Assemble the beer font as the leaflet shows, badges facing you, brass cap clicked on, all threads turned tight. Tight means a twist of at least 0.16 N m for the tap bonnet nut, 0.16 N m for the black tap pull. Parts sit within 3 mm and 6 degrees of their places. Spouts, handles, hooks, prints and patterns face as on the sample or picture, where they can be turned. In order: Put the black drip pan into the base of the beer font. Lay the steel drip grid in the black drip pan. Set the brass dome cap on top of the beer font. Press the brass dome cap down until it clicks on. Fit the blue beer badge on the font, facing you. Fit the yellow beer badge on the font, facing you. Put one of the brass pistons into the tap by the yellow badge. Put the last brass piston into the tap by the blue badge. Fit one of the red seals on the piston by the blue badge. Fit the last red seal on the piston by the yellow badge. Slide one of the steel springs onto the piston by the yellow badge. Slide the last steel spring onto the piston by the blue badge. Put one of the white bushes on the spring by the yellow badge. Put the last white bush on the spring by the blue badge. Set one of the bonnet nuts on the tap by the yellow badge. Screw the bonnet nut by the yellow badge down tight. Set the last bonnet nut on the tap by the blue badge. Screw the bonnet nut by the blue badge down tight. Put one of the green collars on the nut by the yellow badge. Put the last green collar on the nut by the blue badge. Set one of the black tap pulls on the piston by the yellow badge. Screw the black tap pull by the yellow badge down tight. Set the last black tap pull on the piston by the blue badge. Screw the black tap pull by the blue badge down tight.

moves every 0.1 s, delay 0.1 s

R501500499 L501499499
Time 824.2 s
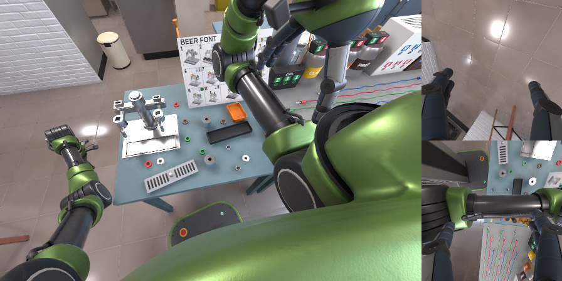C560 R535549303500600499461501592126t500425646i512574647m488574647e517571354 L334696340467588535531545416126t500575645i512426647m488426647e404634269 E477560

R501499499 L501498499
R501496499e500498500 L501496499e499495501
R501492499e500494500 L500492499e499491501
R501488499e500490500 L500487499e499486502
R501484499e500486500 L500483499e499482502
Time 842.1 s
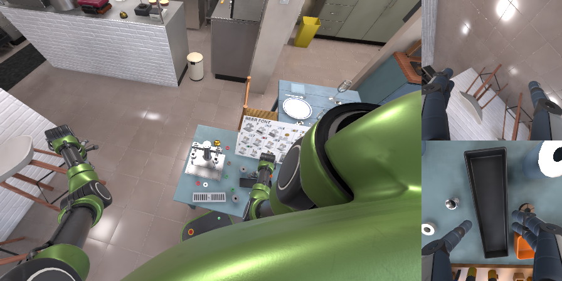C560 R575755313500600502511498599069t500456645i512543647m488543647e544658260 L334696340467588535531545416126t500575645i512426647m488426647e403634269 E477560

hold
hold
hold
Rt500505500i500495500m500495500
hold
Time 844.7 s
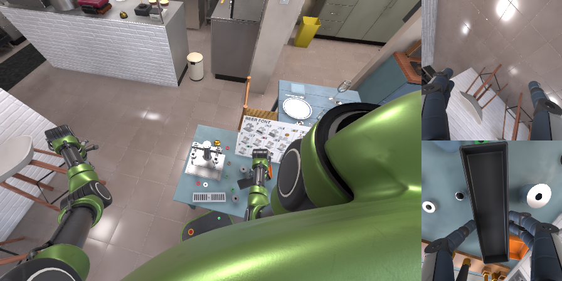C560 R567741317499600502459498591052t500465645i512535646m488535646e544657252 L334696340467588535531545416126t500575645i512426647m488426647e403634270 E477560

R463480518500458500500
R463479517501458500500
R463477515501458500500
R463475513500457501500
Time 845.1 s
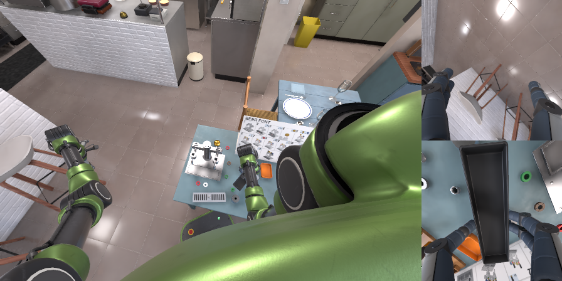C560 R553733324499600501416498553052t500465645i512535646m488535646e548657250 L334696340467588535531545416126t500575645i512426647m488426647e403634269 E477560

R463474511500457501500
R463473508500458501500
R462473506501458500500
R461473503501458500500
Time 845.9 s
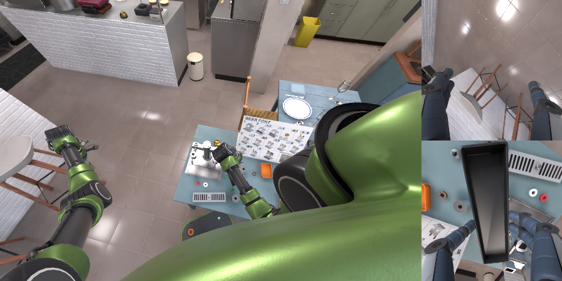C560 R527717329498600499408498460052t500465645i512535646m488535646e557656249 L334696340467588535531545416126t500575645i512426647m488426647e404634269 E477560

R445493494500458500500
R440501493500459501500
R438509493500460501500
R440517492500464501500
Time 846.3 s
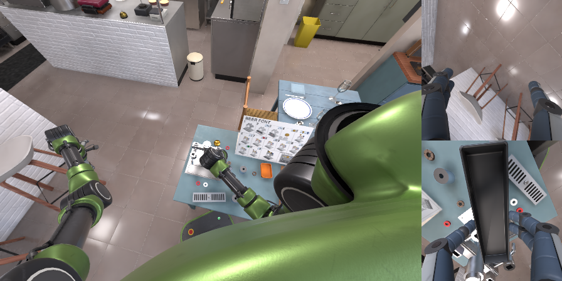C560 R507715327499600498440498420052t500465645i512535646m488535646e557657254 L334696340467588535531545416126t500575645i512426647m488426647e403634269 E477560

R445521493500469501500
R459520494500477501500
R473515496500485501500
R488509498
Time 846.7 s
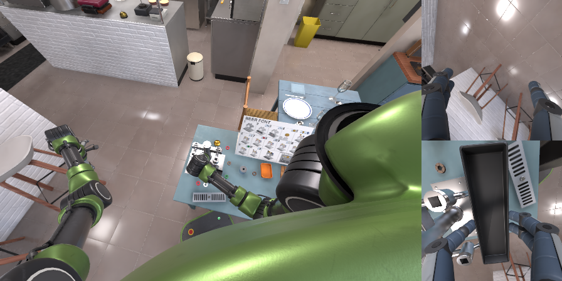C560 R488722325500600498474498404052t500465645i512535646m488535646e554658259 L335696340467588535531545416126t500575645i512426647m488426647e404634269 E477560

R496504499
hold
R501500499500500501500
hold
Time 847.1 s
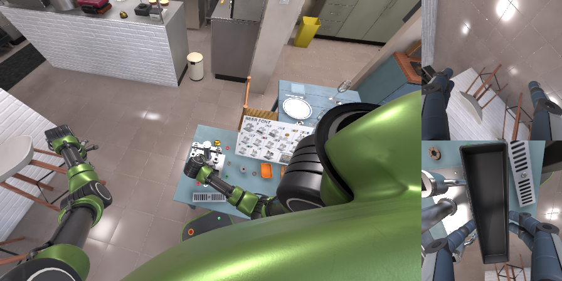C560 R487723325500600498475498403052t500465645i512535646m488535646e553658260 L334696340467588535531545416126t500575645i512426647m488426647e404634269 E477560

hold
R501499500
hold
R502499500
R502499500
hold
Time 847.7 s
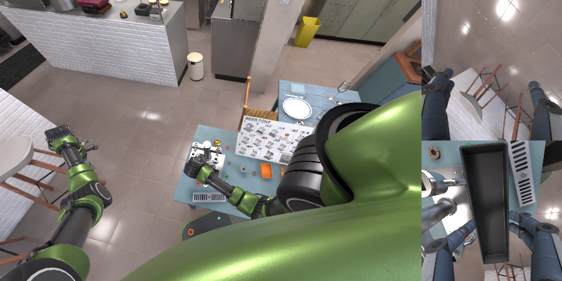C560 R487723325499600498476498403052t500465645i512535646m488535646e553658260 L334696340467588535531545416126t500575645i512426647m488426647e404634269 E477560

hold
R501506500
R501514501
R502526503
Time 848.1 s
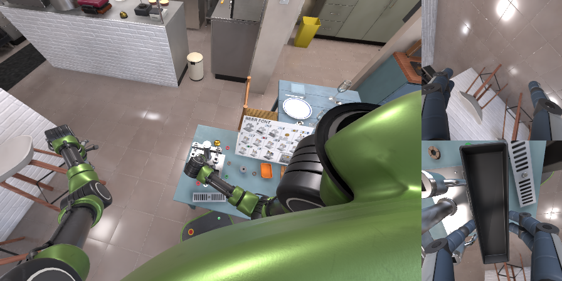C560 R487725326499600498476498403052t500465645i512535646m488535646e553658260 L334696340467588535531545416126t500575645i512426647m488426647e404634269 E477560

R502536504
R502542506500499500500
R502543508
R503538512
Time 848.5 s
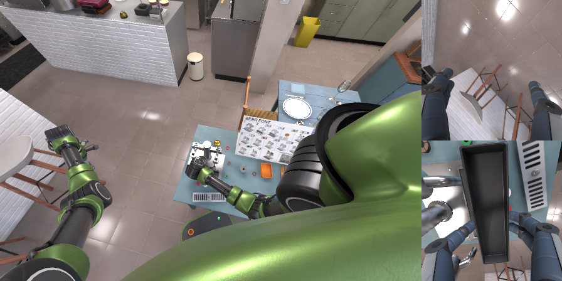C560 R488741328500600497476497403052t500465645i512535646m488535646e550658262 L334696340467588535531545416126t500575645i512426647m488426647e404634269 E477560

R504532517
R506525521
R506521522
R505517516
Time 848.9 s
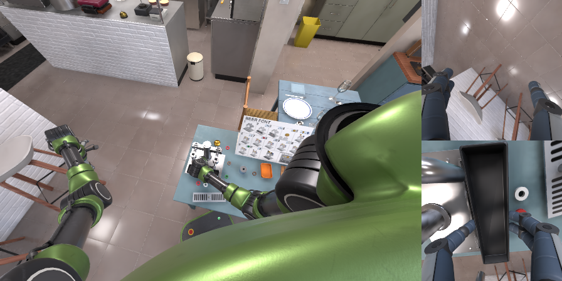C560 R489750334500600497477497403052t500465645i512535646m488535646e544658266 L335696340467588535531545416126t500575645i512426647m488426647e404634269 E477560

R503513509
R502511502
R501509500
hold
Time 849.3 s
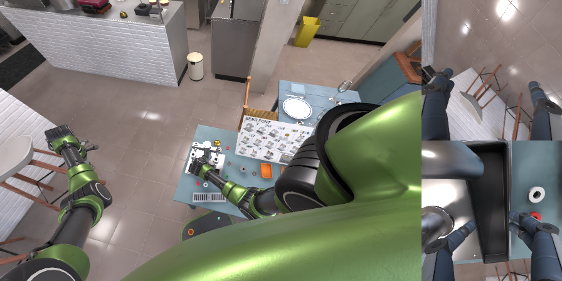C560 R490754337499600497477497403052t500466645i512536646m488536647e542658269 L335696340467588535531545416126t500575645i512426647m488426647e404634269 E477560

hold
hold
R501502500
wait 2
R500502500
R499503501501499500500
R498503501
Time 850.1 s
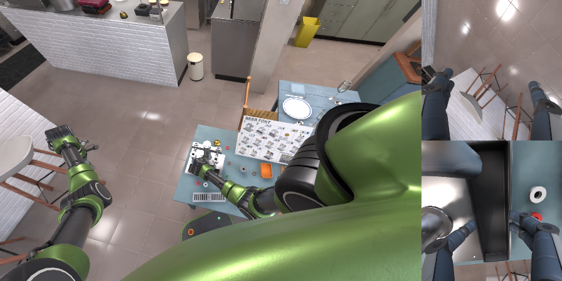C560 R489755337499600497476497403052t500466645i512536646m488536646e541658270 L334696340467588535531545416126t500575645i512426647m488426647e404634270 E477560

R497503501501500500500
R497503499
R499503498501501500500
R502501497
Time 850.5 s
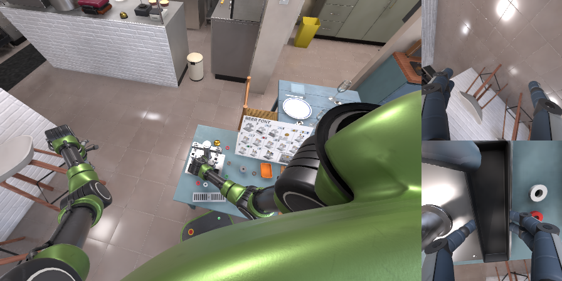C560 R488755337500600498476498403052t500466645i512536646m488536646e540658270 L334696340467588535531545416126t500575645i512426647m488426647e403634270 E477560

R505500496500500501500
R506500497500499500500
R507500497
R507500499
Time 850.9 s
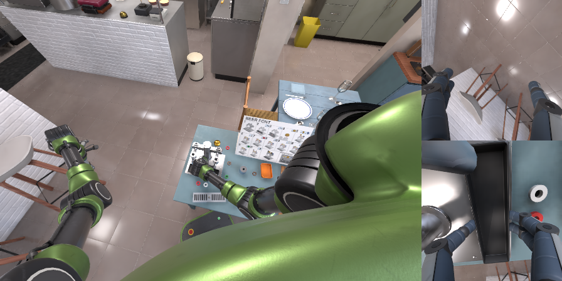C560 R489755336499600498477498403052t500466645i512535647m488535646e542658269 L335696340467588535531545416126t500575645i512426647m488426647e404634269 E477560

R508500500
R507500501500501500500
R506500501
R504500501500500499500
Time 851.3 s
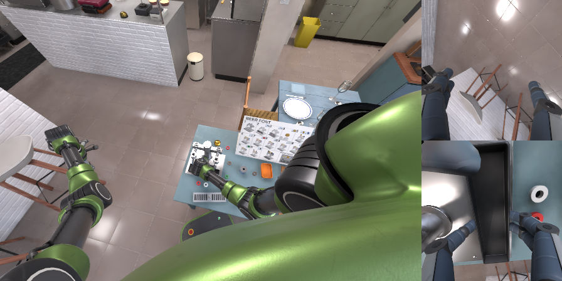C560 R490755337498600498476497403052t500466645i512536647m488536647e543658269 L335696340468588535531545416126t500575645i512426647m488426647e405634269 E477560

R503501502500499499500t500513498i500485497m500485497
R501501502
R500500501
R501499500
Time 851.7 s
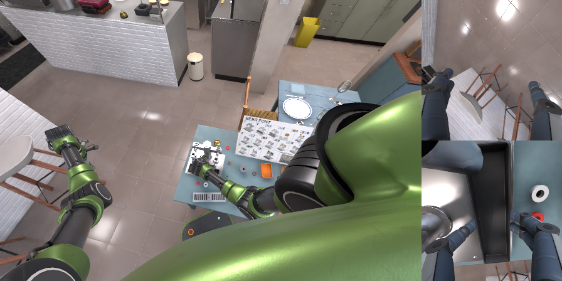C560 R489755337499600497476497403052t500467645i512537647m488537646e541658270 L335696340467588535531545416126t500575645i512426647m488426647e404634270 E477560

R503498498
hold
hold
hold
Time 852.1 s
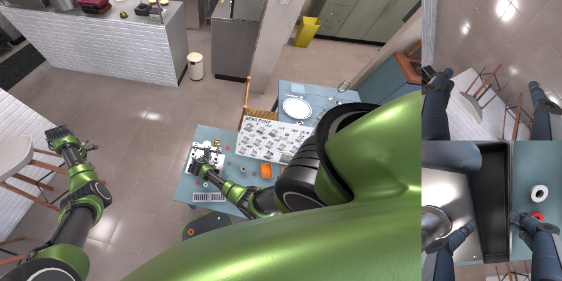C560 R489755337499600498477497403052t500466645i512536646m488536646e542658269 L335696340467588535531545416126t500575645i512426647m488426647e404634269 E477560

hold
Rt500510498i500489498m500489498
Rt500504500i500496500m500496500
Rt500499500i500501500m500501500
Rt500498500i500502500m500502500
Rt500497500i500503500m500503500
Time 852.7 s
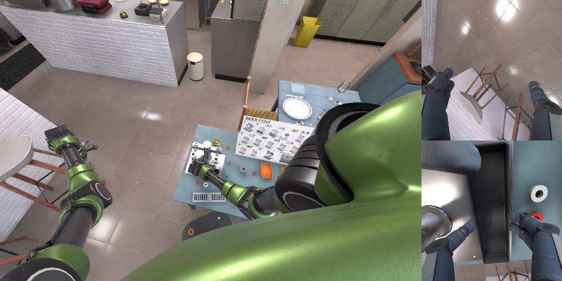C560 R489755337499600498477498403055t500465645i512537647m488537646e542658269 L335696340467588535531545416126t500575645i512426647m488426647e404634269 E477560

Rt500497500i500504500m500504500
Rt500497500m500503500
R501498500t500496500i500501500m500501500
R501493499
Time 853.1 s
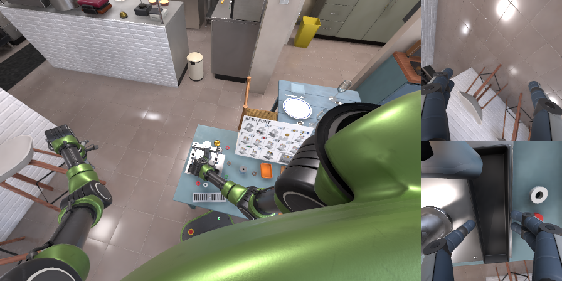C560 R490755337499600498477498403063t500461645i512541647m488541646e542658269 L334696340467588535531545416126t500575645i512426647m488426647e404634269 E477560

R501488498
R502486494500503500500
R504487489500506500500
R507489475499508500500
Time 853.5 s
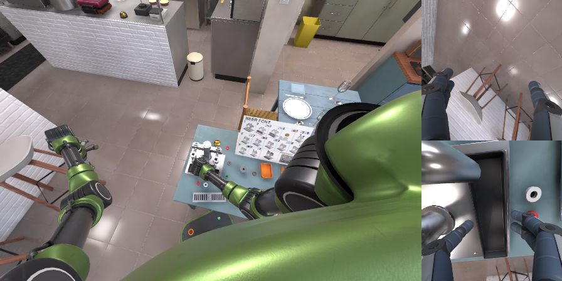C560 R490751335499600498474498404064t500459645i512541647m488541646e544658267 L335696340467588535531545416126t500575645i512426647m488426647e404634269 E477560

R511490461499509500500
R514491448499509501500
R515492442499508501500
R516493439499508500500
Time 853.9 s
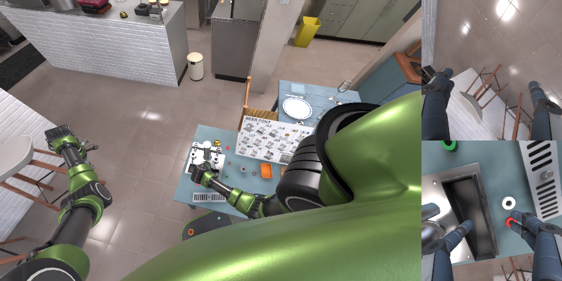C560 R494747320498600497464497407064t500459645i512541647m488541646e554658259 L335696340467588535531545416126t500575645i512426647m488426647e404634269 E477560

R516494439499508500500
R515496443498508500500
R513498451498508501500
R509500465498508501500
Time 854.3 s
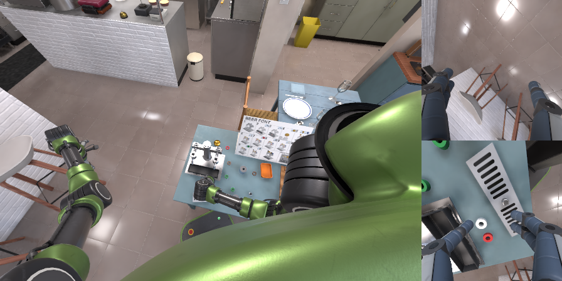C560 R499746298498600497454496411064t500459645i512541647m488541646e566656257 L334696340467588535531545416126t500575645i512426647m488426647e403634270 E477560

R505501479498507500500
R502501490
R501500496499502500500
hold
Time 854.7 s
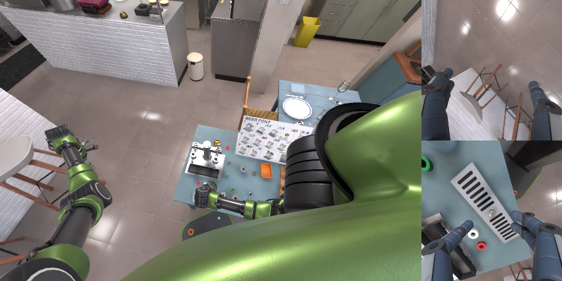C560 R500746295498600496449495414064t500459645i512541647m488541646e568655258 L334696340467588535531545416126t500575645i512426647m488426647e404634270 E477560

hold
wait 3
R500501499
hold
hold
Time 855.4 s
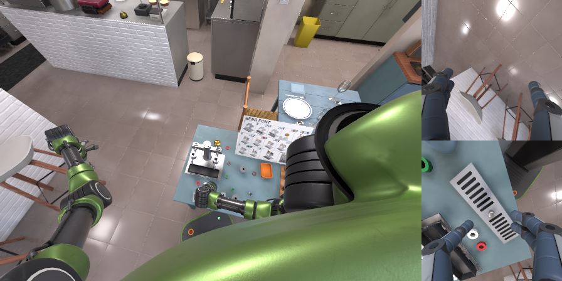C560 R500746295497600496449495414064t500459645i512541647m488541646e568655258 L334696340467588535531545416126t500575645i512426647m488426647e404634270 E477560

hold
R501502499t500504500i500496500m500496500
R501504499t500512500i500488500m500488500
R501506499500499500500t500512500i500488500m500488500
R501506499t500512500i500488500m500488500
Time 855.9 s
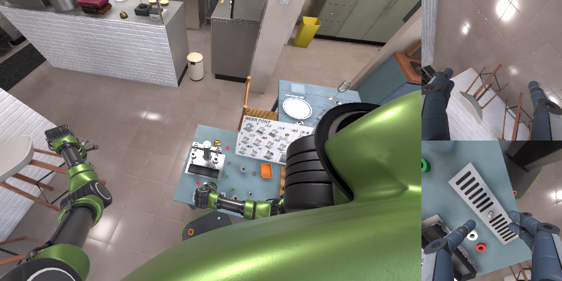C560 R500747294497600496449495414047t500468646i512532647m488532646e567655258 L334696340467588535531545416126t500575645i512426647m488426647e403634270 E477560

R501508500t500511500i500488500m500488500
R501510500t500507498i500494499m500495499
R501511500t500503500i500497500m500498500
R501511499t500505499i500496499m500496499
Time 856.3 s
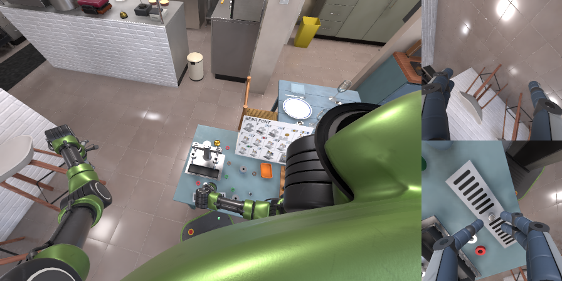C560 R500751295498600496450495414028t500478645i512523646m488523646e566656259 L334696340467588535531545416126t500575645i512426647m488426647e404634270 E477560

R501510499t500514496i500489497m500489498
R501508499t500501500i500498500m500499500
R501507500t500507498i500493499m500494499
R501506500t500493503i500504502m500503502
